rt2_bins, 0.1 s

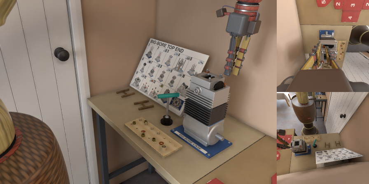R 693 -318 302, 2 7 -100, -97 25 -1, 17. Base. Camera -58 -507 562, 71 54 -44, 61 -79 0

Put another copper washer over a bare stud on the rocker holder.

0 128 128 125 128 129 127 221 128 128 128
